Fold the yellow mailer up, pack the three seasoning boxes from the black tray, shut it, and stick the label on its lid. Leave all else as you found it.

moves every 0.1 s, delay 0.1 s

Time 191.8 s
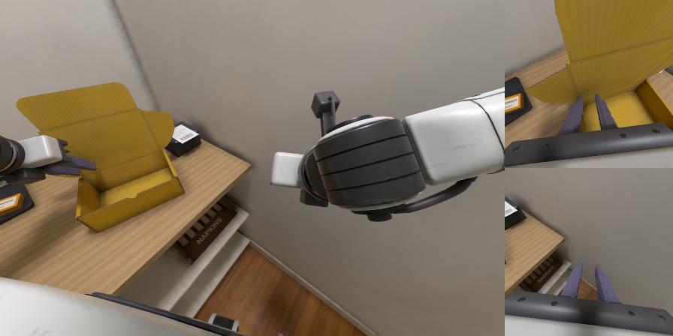C545 R525576317506578563599503487030e589492266 L381584331483578560592491538030e366560226 E513545

R499500501 L487500485500496500500 B503500486
R498500501 L487500485500497500500e506509485 B503500487
R498500500500499500500 L488500486500497500500e506509487 B502500488
L489500487500497500500e506508489 B502500489
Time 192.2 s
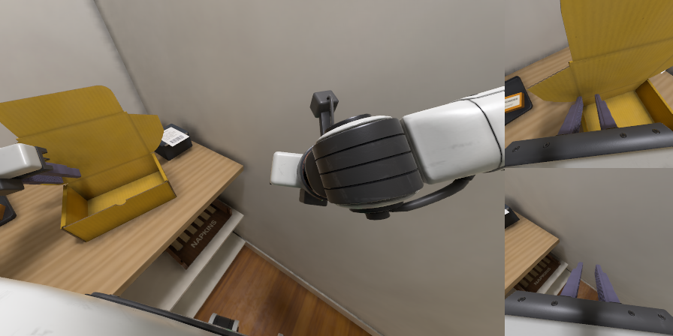C545 R524576317506578563599503488030e588492266 L375583324480578559590491543030e369564219 E513545

R499499500 L490500488e506506490 B502500490
R498500501 L491500489500498500500e506506490 B502500490
L492500490500497500500 B502500491
R499500500 L493500490 B501500493
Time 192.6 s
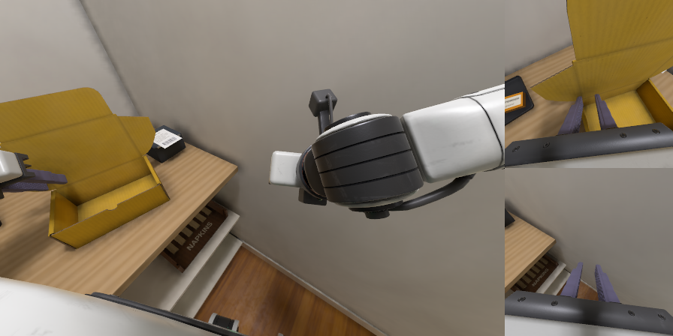C545 R523576317505578563599503488030e588492267 L371583319478578558588490546030e371566215 E513545

R498500501500499500500 L493500491499498500500 B501500494
L494500492500498500500 B501500495
R498500501 L495501494 B501500496
R498500500 L496500495500499500500 B500500497
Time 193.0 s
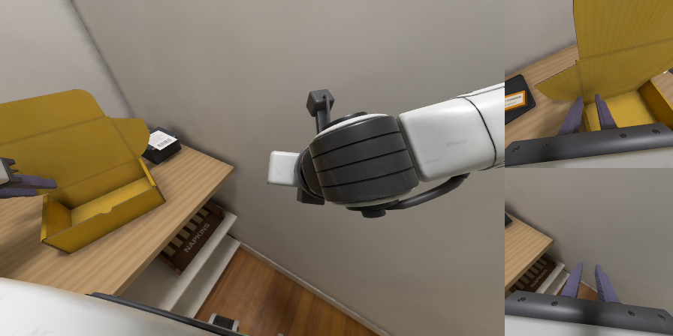C545 R523576318505578563599503489030e587492267 L368583315476578558587491549030e373567211 E513545

R498500500500499500500 L497500496
R498500500 L498500497
R499500501 L498500498500499500500
R498500501 L498501498
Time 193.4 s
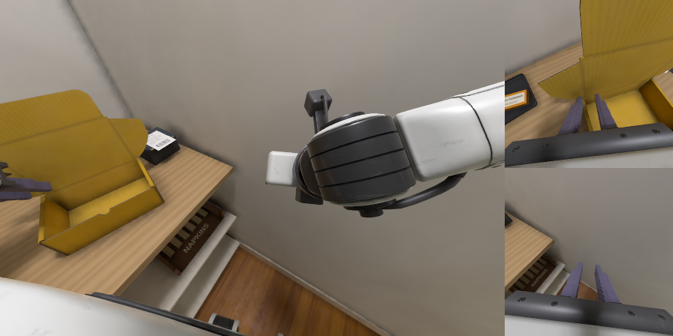C545 R522576318504578563599503490030e587492268 L367583313476578558586491549030e373567210 E513545

hold
hold
hold
E507499
E527495
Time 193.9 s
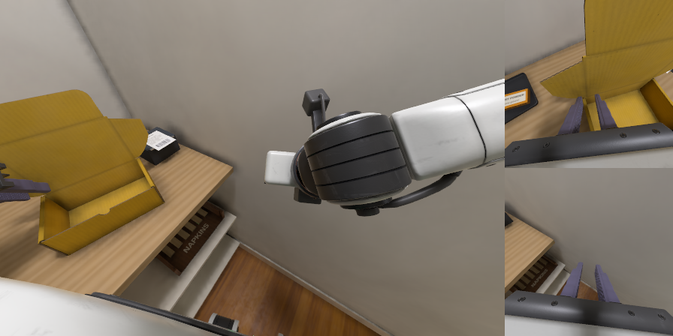C545 R521576318504578563599503490030e587492268 L367584313475578557586491550030e374567210 E513545

E558489
E590483
E618478
E637475
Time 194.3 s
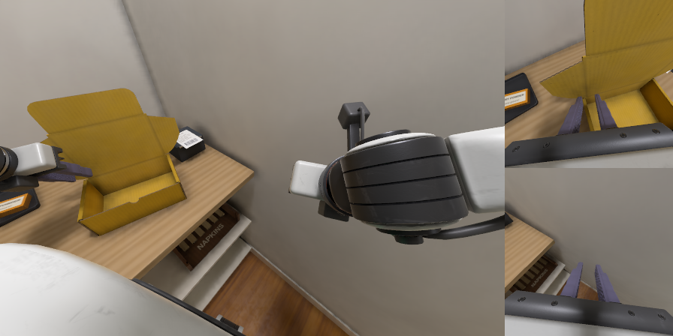C542 R544577308521578559593503464030e593493242 L394585345491578562596491525030e373568243 E528542

E644474
E639475
E622478
E596482
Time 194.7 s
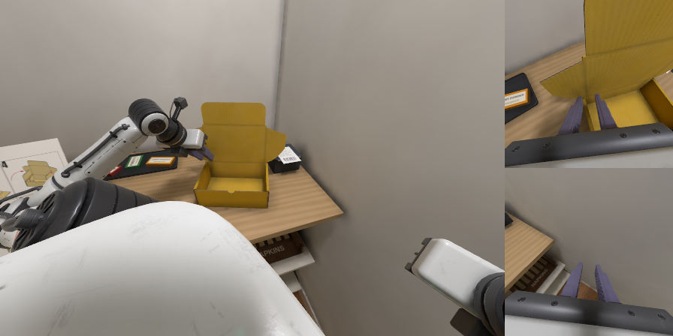C536 R581579266551578536555503416030e583496184 L480587383529578555593491465030e404571313 E564536

E561489
hold
hold
hold
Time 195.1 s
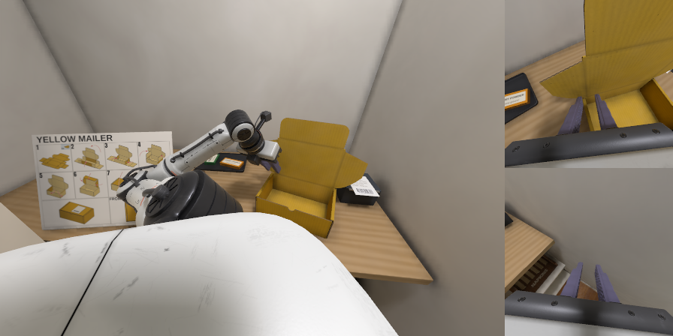C533 R588580243559578521531503405030e568497163 L522588382543578546580491441030e430572335 E579533

hold
hold
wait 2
Le495491500
Le489479500
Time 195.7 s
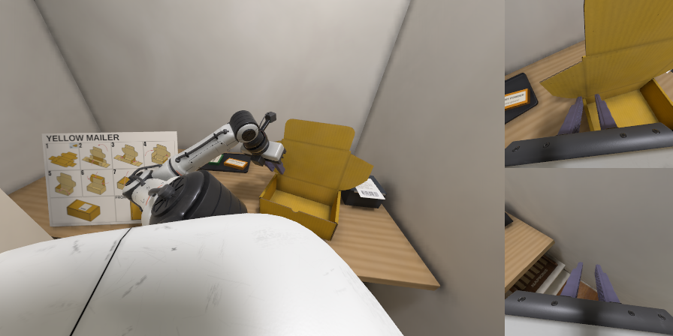C533 R588580242559578521530503405030e568497162 L523588382543578545580491441030e429570335 E580533

Le486473499
Le487470499
Le489468499
Le490469498
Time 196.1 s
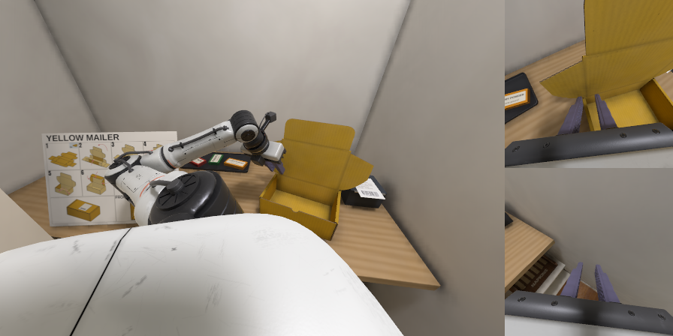C533 R588580242559578521530503405030e568497162 L523588382543578545580491441030e424557335 E580533

Le491469497
Le493469497
Le494468497
Le498467497
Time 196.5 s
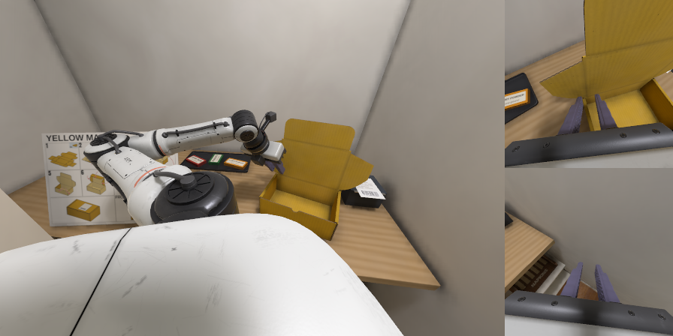C533 R588580242559578521530503405030e568497162 L523588382543578545580491441030e421543334 E580533

Le498467496
Le500468496
Le502468496
L500500500e504469496
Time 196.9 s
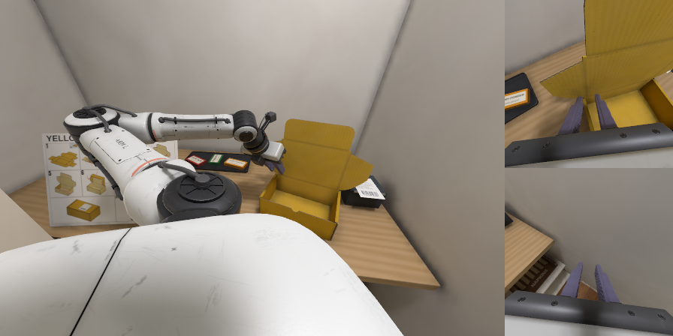C533 R588580242559578521530503405030e568497162 L523588382543578545580491441030e422528332 E580533

Le506468495
Le508467495
Le507474496
hold
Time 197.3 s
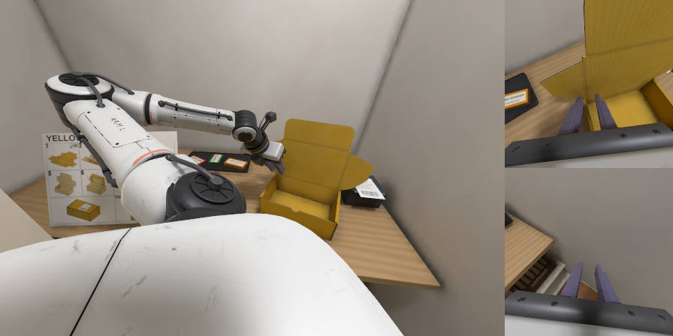C533 R588580242559578521530503405030e568497162 L523588382543578545580491441030e425515331 E580533

hold
hold
L499489498498492501500
L498478496495485503500
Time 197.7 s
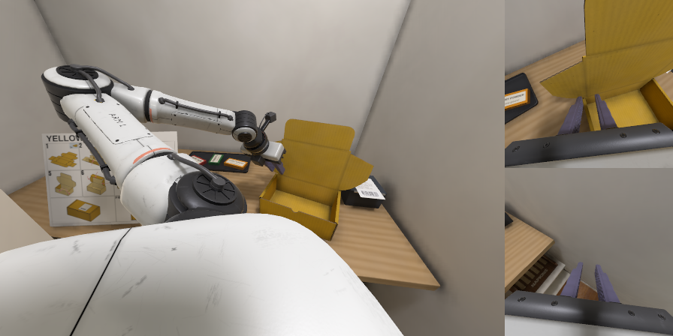C533 R588580242559578521530503405030e568497162 L523586382540579546583490445030e426514331 E580533

L495476496494483504500
L492477497494483503540e508502510
L489477499495483502540e505505509
L487478501495483501540
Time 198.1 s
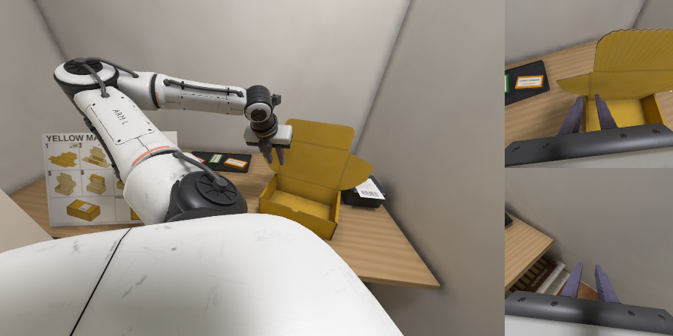C533 R588580242559578521530503405030e568497162 L519575380524584548595490469030e429513335 E580533

L483480504495483501540e503497502
L480481507495483500533e501506504
L477482512495483500500e500504503
L475484516495483500500
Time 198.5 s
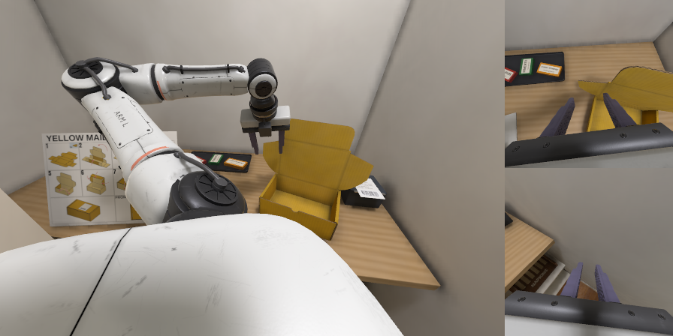C533 R588580242559578521530503405030e568497162 L511566384512588545599489496070e430513336 E580533

L474486522495483500500
L474489527495483501500
L476492532496482501500
L478495535496482501500
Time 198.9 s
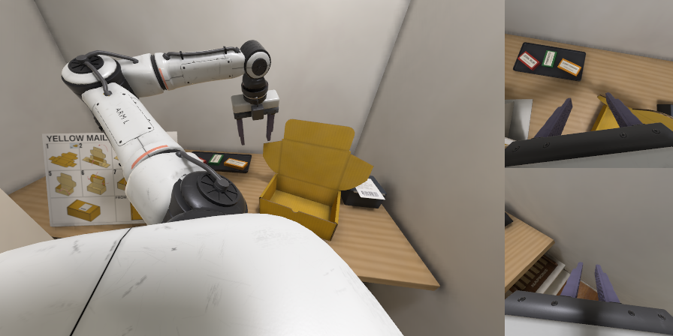C533 R588580242559578521530503405030e568497162 L499561395500592540597490523082e432510337 E580533

L480498538496483502500
L482502539496483502500
L485506538497483502500e525496517
L487509538497483502500e528498518
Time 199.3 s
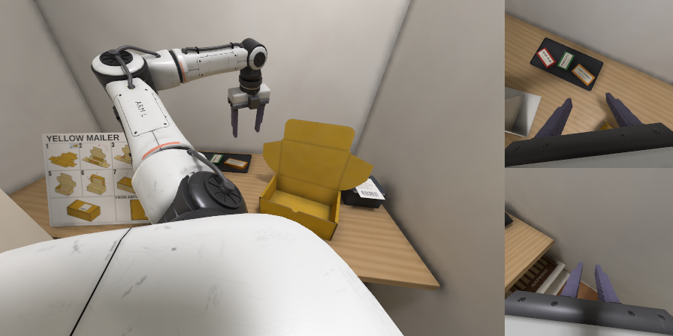C533 R588580242559578521530503405030e568497162 L491562412488594531587495549082e442508344 E580533

L489512536497482502500
L490517534498482501500
L490522531498483501500
L490526528499483501500
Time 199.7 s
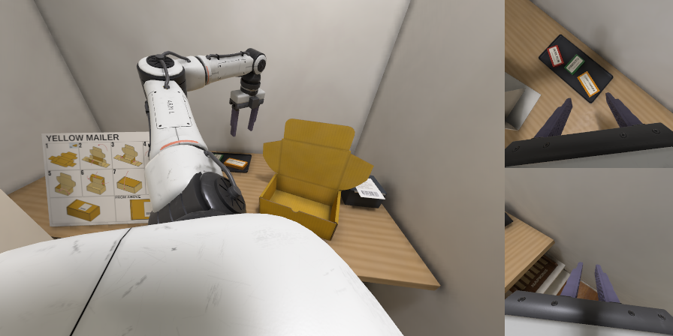C533 R588580242559578521530503405030e568497162 L486569427479596520571500571082e455513353 E580533

L489532524500482501500
L488537519501482501500
L488540513502484501500
L488538508502486501500
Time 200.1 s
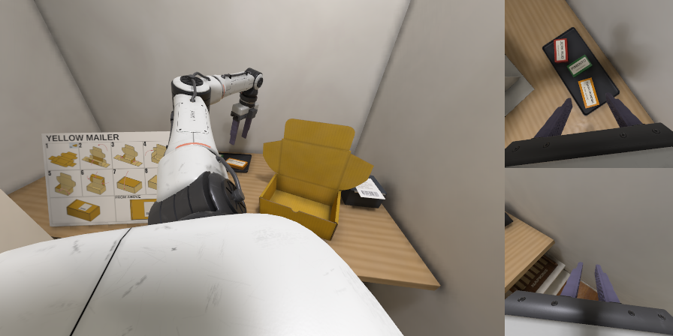C533 R588580242559578521530503405030e568497162 L481585435473596513549501587082e463522359 E580533

L492525505502491500500
L497512502501496500500
hold
hold
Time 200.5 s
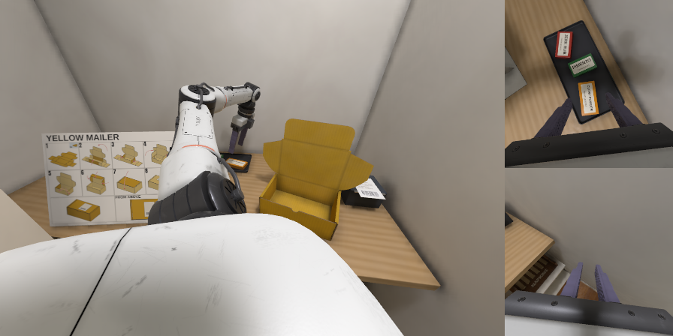C533 R588580242559578521530503405030e568497162 L479592436472595512541500591082e464526360 E580533

hold
L496514500501499500500
L492528500500498500500
L490532500500498500500
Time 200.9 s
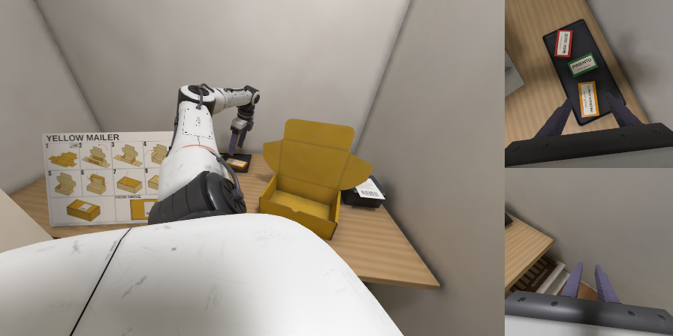C533 R588580242559578521530503405030e568497162 L477598436472595512539500592082e463527360 E580533

L491531500500498500500
L495525499
L499518500
L500515500
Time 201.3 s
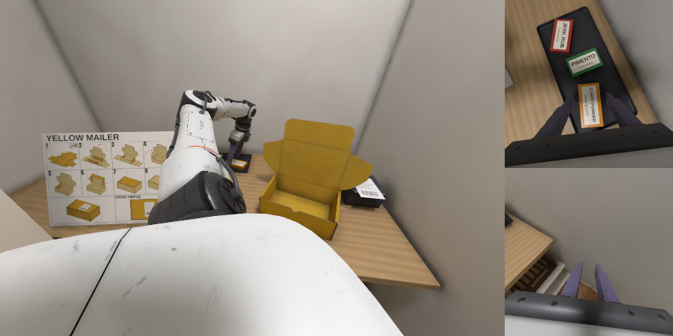C533 R588580242559578521530503405030e568497162 L474609436472595511538500593082e464529361 E580533

L500514500
L500509500
hold
hold
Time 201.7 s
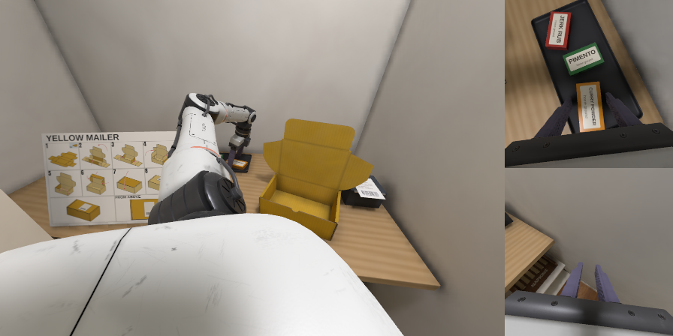C533 R588580242559578521530503405030e568497162 L474614436472595511538500593082e464530361 E580533

L500499500500500500460
L500500500500500500460
L500500500500500500460
hold
L500500500500500500460
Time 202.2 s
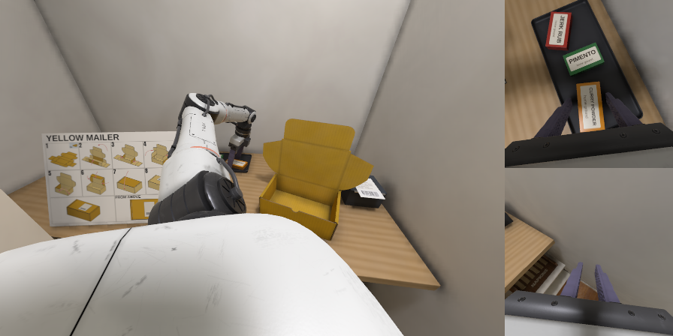C533 R588580242559578521530503405030e568497162 L474613436472595511538500593063e464530361 E580533

L500500500500500500460
L500498500500500500490
L500488500500500500490
L500477500500500500490
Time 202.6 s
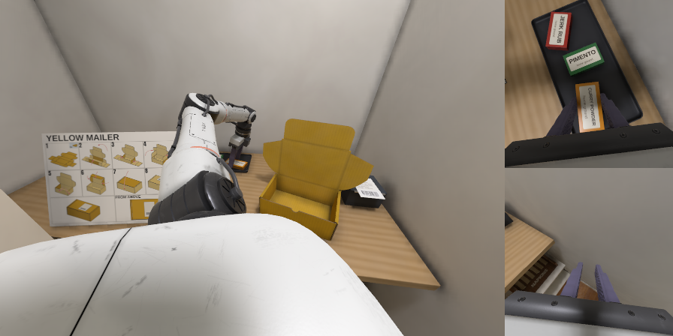C533 R588580242559578521530503405030e568497162 L474613436472595511538500593055e464530361 E580533

L500471500
L500473500
L500484500
hold
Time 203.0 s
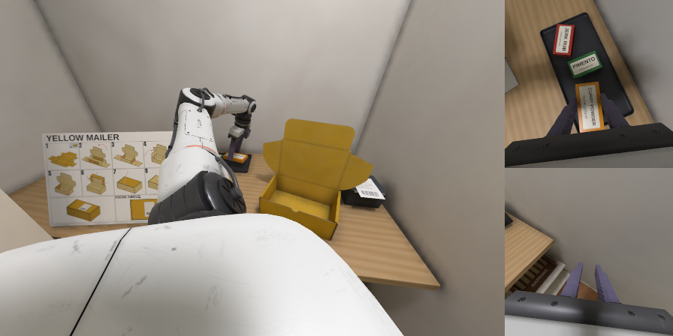C533 R588580242559578521530503405030e568497162 L474601436472595512538500593055e463527360 E580533

hold
hold
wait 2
L497483485499506496500
L493468470497512492500
